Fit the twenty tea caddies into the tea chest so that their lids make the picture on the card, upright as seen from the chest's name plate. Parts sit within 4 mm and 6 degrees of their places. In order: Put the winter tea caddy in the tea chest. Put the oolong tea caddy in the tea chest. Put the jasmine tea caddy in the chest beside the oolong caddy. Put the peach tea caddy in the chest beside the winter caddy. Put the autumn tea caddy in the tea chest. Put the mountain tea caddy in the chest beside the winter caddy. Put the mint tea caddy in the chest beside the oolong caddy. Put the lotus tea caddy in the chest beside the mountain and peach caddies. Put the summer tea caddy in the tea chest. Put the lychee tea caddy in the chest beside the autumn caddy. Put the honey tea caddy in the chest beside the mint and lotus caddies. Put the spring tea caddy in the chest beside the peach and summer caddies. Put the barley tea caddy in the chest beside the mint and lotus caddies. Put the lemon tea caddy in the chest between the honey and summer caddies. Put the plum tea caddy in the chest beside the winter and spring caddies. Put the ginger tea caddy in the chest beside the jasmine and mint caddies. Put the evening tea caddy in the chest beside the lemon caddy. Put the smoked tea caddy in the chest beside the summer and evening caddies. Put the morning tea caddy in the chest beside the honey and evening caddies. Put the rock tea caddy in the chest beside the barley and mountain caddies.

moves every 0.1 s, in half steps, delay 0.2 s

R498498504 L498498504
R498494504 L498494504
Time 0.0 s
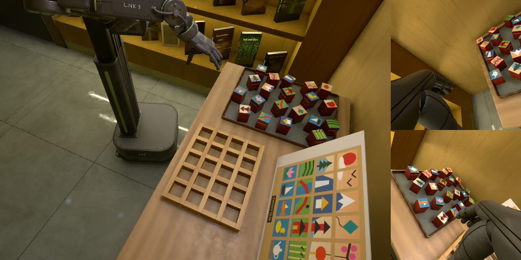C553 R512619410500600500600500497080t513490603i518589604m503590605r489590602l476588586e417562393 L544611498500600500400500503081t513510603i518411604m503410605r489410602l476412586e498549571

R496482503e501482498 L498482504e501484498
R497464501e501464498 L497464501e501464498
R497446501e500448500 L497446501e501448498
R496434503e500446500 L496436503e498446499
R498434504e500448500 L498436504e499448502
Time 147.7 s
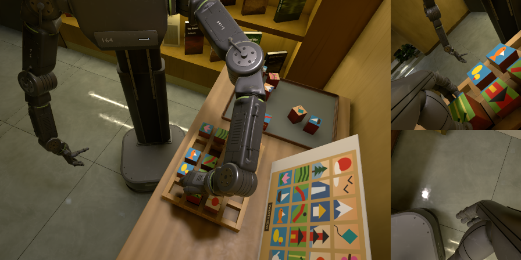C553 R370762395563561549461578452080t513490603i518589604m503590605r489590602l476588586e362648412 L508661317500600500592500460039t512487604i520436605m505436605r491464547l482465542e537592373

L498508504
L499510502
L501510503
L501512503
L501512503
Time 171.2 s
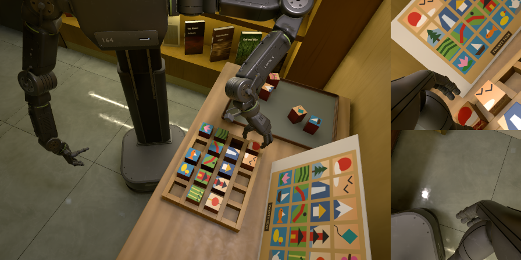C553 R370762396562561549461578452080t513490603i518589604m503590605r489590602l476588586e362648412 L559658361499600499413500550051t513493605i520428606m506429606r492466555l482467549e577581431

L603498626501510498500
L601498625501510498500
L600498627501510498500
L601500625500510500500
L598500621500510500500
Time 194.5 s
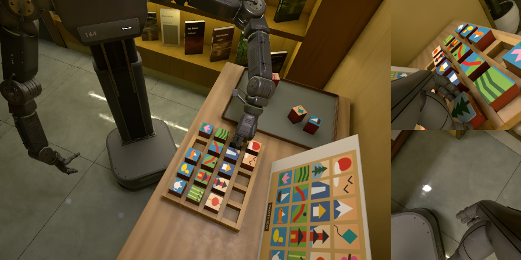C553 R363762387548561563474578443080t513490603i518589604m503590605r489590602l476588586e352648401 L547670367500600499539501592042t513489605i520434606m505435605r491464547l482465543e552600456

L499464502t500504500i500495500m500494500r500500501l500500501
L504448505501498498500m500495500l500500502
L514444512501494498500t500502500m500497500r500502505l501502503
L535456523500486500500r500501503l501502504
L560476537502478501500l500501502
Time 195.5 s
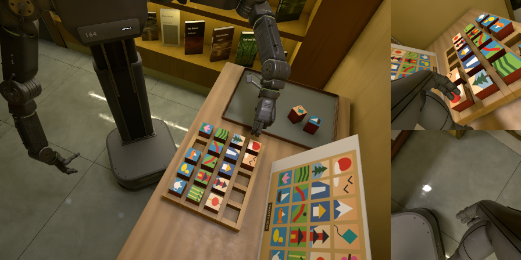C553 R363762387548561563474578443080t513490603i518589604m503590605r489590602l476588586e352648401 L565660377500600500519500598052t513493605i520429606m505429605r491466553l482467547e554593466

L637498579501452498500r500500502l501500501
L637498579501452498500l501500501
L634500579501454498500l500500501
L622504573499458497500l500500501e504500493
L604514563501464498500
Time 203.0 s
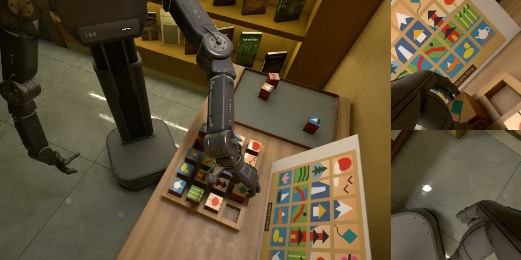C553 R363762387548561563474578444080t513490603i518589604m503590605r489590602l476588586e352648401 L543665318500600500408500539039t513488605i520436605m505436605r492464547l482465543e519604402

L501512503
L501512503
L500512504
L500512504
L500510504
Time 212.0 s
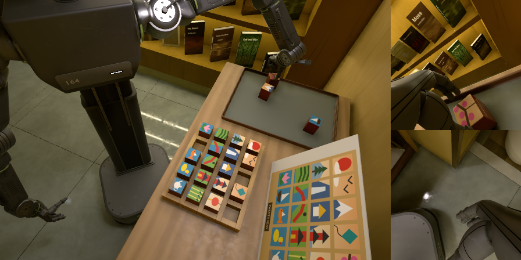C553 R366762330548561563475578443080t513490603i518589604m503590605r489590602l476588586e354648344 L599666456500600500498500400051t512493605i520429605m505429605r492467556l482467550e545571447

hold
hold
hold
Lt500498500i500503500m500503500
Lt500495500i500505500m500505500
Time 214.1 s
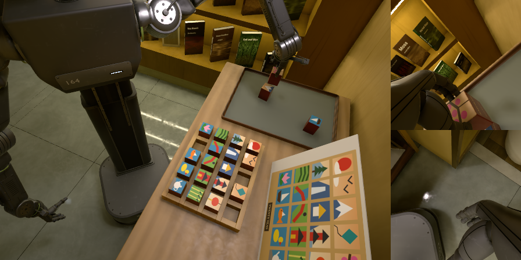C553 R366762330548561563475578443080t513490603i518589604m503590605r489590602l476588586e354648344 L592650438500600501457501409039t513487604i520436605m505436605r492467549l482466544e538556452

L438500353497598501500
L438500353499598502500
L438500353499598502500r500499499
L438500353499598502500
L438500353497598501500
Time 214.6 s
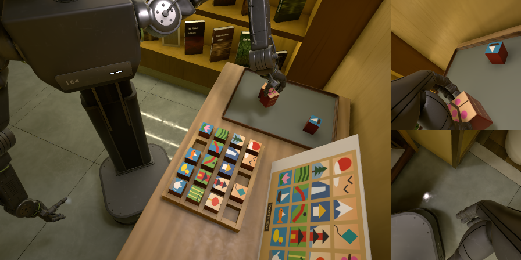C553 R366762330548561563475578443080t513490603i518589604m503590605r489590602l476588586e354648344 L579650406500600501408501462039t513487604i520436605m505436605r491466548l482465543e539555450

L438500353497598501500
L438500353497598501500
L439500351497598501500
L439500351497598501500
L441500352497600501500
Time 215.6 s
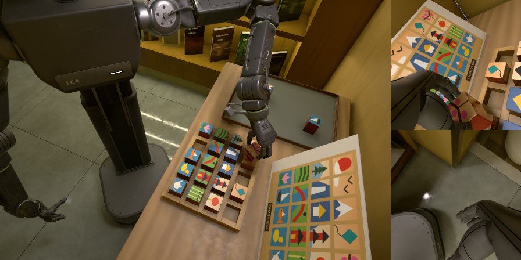C553 R366762330548561563475578443080t513490603i518589604m503590605r489590602l476588586e354648344 L553650342500600501453499588039t513487604i520436605m505436605r492465548l482465543e552577434

L440498354497596501500
L446498369497586501500
L452498392497572501500
L467498427497550501500
L479502459497530501500
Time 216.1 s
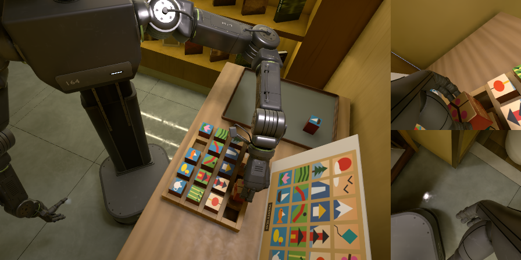C553 R366762330548561563475578443080t513490603i518589604m503590605r489590602l476588586e354648344 L541650311500600501521499598039t513487604i520436605m505436605r492465548l482465543e555601410

L491522484
L496544495498504499500
L497556501
L499554502
L499536502
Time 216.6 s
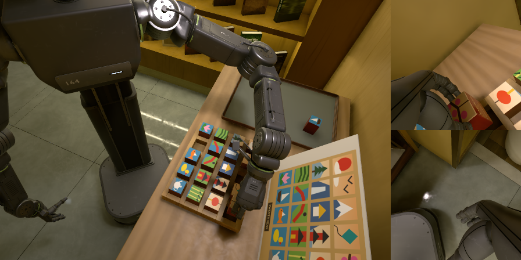C553 R366762330548561563475578443080t513490603i518589604m503590605r489590602l476588586e353648344 L538655303500600500539500592039t513487604i520436605m505436605r492465548l482465543e552607398

hold
hold
hold
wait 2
L501498503
hold
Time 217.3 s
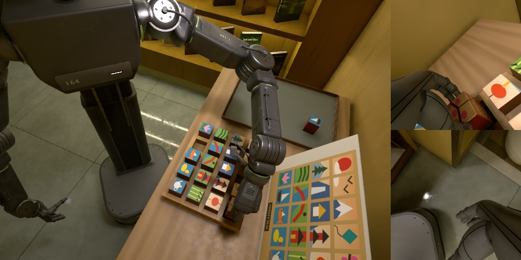C553 R366762330548561563475578443080t513490603i518589604m503590605r489590602l476588586e353648344 L538661303500600500539500592039t513487604i520436605m505436605r492465548l482465543e551610398

L500498504
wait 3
L497498501
L495500502
L493500501
L490500501500502500500
L491500500
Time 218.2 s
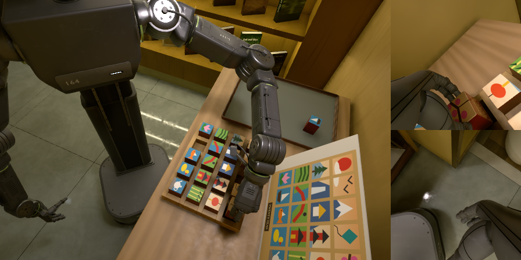C553 R366762330548561563475578443080t513490603i518589604m503590605r489590602l476588586e353648344 L538661304500600500539500592039t513487604i520436605m505436605r492465548l482465543e551610398

L493502501
L497506501
L499510502
L499512502
L499512502
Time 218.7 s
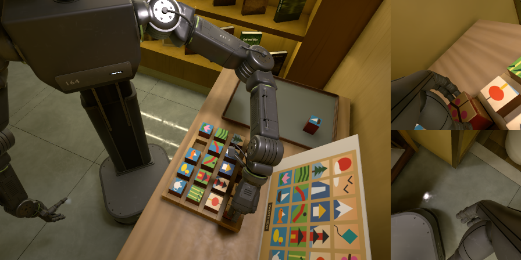C553 R366762330548561563475578443080t513490603i518589604m503590605r489590602l476588586e353648344 L536662303500600500540500592039t513487604i520436605m505436605r492465548l482465543e551611398

L499512502
L499512502
L498512504
L498512504
L499512502
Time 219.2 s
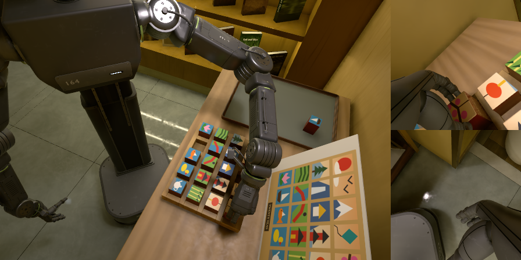C553 R366762330548561563475578443080t513490603i518589604m503590605r489590602l476588586e353648344 L536665303500600500540500592039t513487604i520436605m505436605r492465548l482465543e550612397

L499512502
L499512502
L499512502
L499512502
L499508502
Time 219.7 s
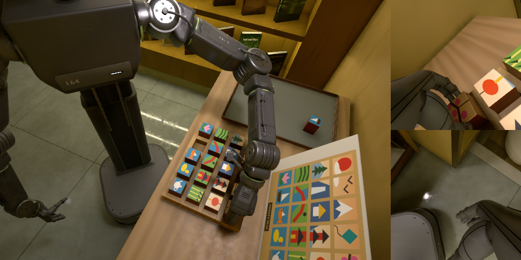C553 R366762330548561563475578443080t513490603i518589604m503590605r489590602l476588586e353648344 L536668303500600500540500592039t513487604i520436605m505436605r492465548l482465543e549613397

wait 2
Lt500489498i500505499m500505499
L499500502t500499500i500501500m500501500
L499498502t500501500i500499500m500499500
L499494502t500501500i500498500m500498500
L499478502t500501500i500498500m500498500
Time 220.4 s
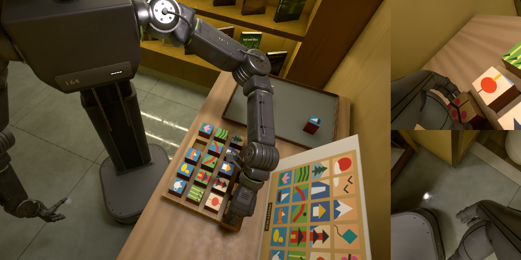C553 R366762330548561563475578443080t513490603i518589604m503590605r489590602l476588586e354648344 L536670303500600500540500592041t512489604i520435605m505435605r492465548l482465543e549614397

L500458504500498500500t500502500i500497500m500497500
L505440516500490500500t500504500i500495500m500496500r500500501l500500501
L512436532500480500500t500503500i500496500r500501505l500502504
L527452560500460500500l500501503
L539474587500442500500m500499500l501501504
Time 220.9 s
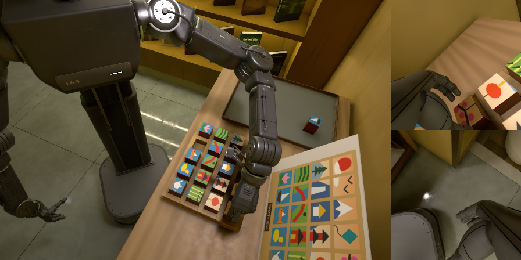C553 R366762330548561563475578443080t513490603i518589604m503590605r489590602l476588586e353648344 L537662305500600500536500593049t512492604i520430605m505430605r492465548l482465544e550611398

L553492613500422500500r500500502l501501503
L559498630500412500500r500500502
L562498638499406502500
L561498640499404502500r500500502l500500501
L562498638500402500500l500500501
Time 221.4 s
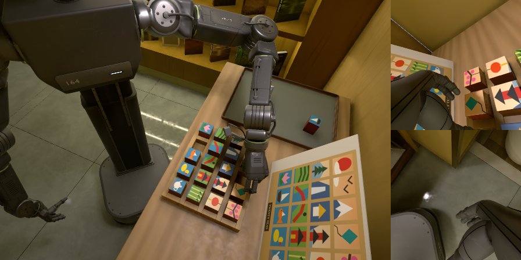C553 R366762330548561563475578443080t513490603i518589604m503590605r489590602l476588586e353648344 L547658326501600500487500599051t512493604i520429605m505429605r492466554l482467549e554599419

L564500639502402501500
L565498640502402501500e481412544
L566500643502402501500
L566500643500400500500
L568500644501400498500
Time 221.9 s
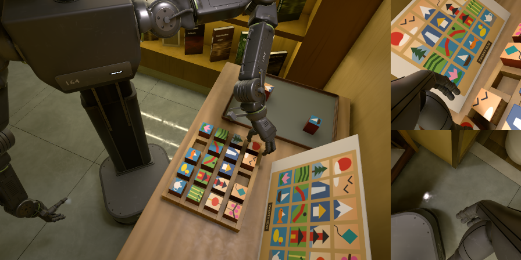C553 R366762330548561563475578443080t513490603i518589604m503590605r489590602l476588586e354648344 L561658356499600500424500565051t512493604i520429605m505429605r492466555l482467550e552575434

L568500644503400499500
L568500644503400499500
L566500643502400501500
L566500643503400499500
L565500644503400499500
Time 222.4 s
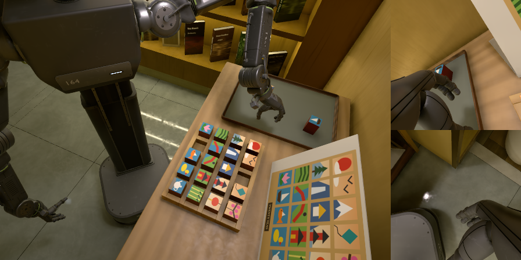C553 R366762330548561563475578443080t513490603i518589604m503590605r489590602l476588586e353648344 L575658387500600499400500497051t512493604i520429605m505429605r492466555l482467550e547563441

L564500642502402501500
L558506629502410501500
L550514609502422501500
L537524579502442501500
L523530554502462501500
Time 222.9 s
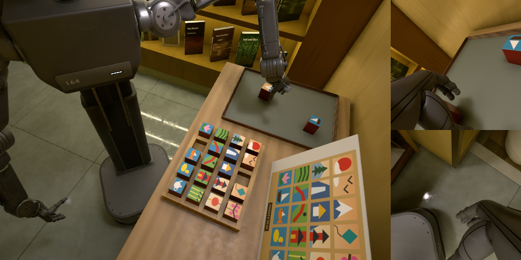C553 R366762330548561563475578443080t513490603i518589604m503590605r489590602l476588586e353648344 L589658416500600499426499432051t512493604i520429605m505429605r492466555l482467550e544558443

L511524526
L502512513501492498500
L498502504
hold
hold
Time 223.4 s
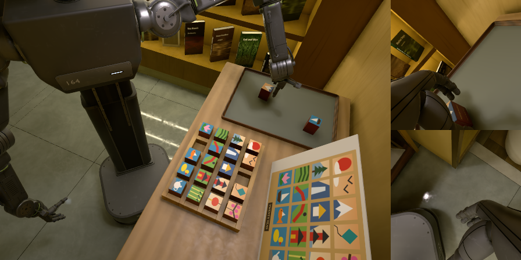C553 R366762330548561563475578443080t513490603i518589604m503590605r489590602l476588586e353648344 L594663425500600500443500418051t512493604i520429605m505429605r492466555l482467550e546562442

hold
hold
hold
L498500499
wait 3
B495500500
B483500500
B470499500
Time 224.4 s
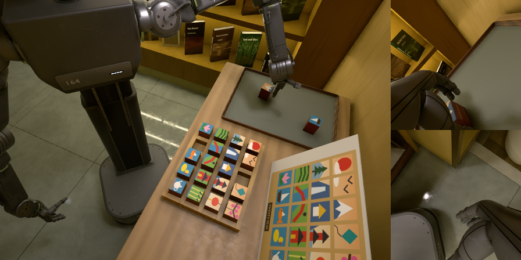C553 R366762330548561563475578443080t513490603i518589604m503590605r489590602l476588586e353648344 L593663425500600500444500417051t512493604i520429605m505429605r492466555l482467550e546563442

B464499500
B469499500
B484500500
L504500488502500501500
hold
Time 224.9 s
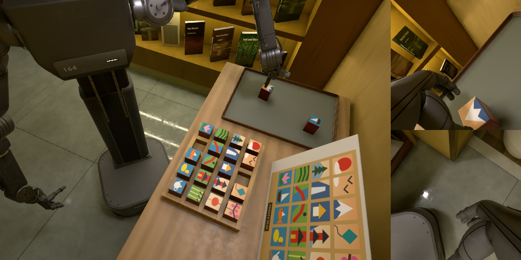C553 R359761345548562562475578443080t513490603i518589604m503590605r489590602l476588586e347648357 L586663441501600499444499417051t512493604i520429605m505429605r492466555l482467550e540563456

hold
hold
hold
hold
hold
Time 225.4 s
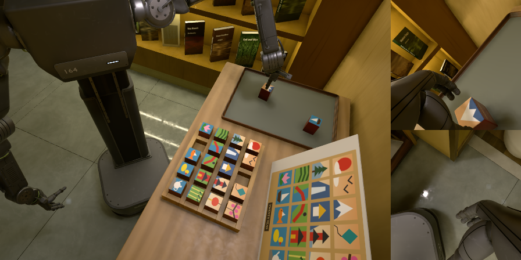C553 R360762343548561563475578443080t513490603i518589604m503590605r489590602l476588586e347648357 L588663438500600500444500417051t512493604i520429605m505429605r492466555l482467550e541562455

hold
L499500497
hold
hold
L498510499
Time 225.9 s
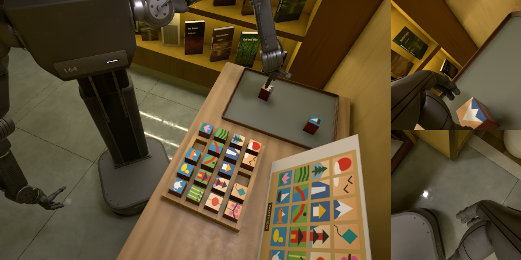C553 R360762343548561563475578443080t513490603i518589604m503590605r489590602l476588586e348648357 L588663438500600500444500417051t512493604i520429605m505429605r492466555l482467550e541563455

L498522495500502500500
L498534495
L497536496
L497528501
hold
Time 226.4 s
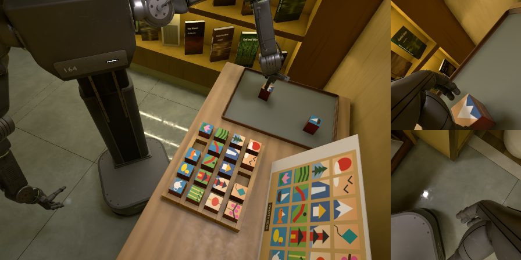C553 R360762343548561563475578443080t513490603i518589604m503590605r489590602l476588586e348648357 L588667437500600500443500418051t512493604i520429605m505429605r492466555l482467550e542565454

hold
hold
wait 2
Lt501495500i500505500m500505500
hold
Lt500495500i500505500m500505500
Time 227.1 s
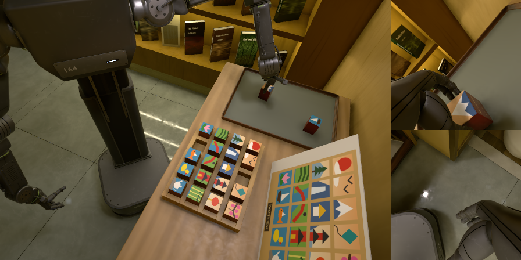C553 R360762343548561563475578443080t513490603i518589604m503590605r489590602l476588586e348648357 L588670437500600500443500418051t512493604i520429605m505429605r492466555l482467550e543568453

Lt500495500i500504500m500504500
Lt500498500i500501500m500501500
L497494501t501491499i499504500m500504499r500500499l500500499
L497474501t501484497i499507499m500507498r500500497l500500498
L498450499t501482497i499509499m500508498l501500498
L499420488500508500500t501481496i499511498m500510497l501500498
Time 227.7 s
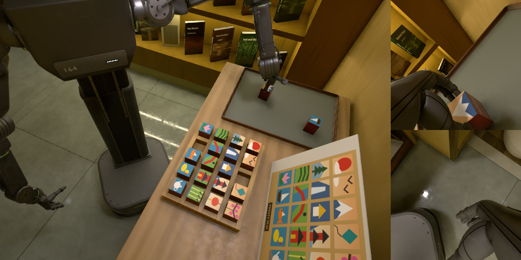C553 R360762343548561563475578443080t513490603i518589604m503590605r489590602l476588586e348648357 L588670437500600500443500418040t513487604i520434606m505434605r492466555l482467549e543567453

L499402472500518500500t501482497r500500498l501500498
L498412444500538500500m499510498r500500498
L499434418500558500500r500500498l500500498
L496466393500576500500
L493484378500588500500i499509499r500500498l500500498
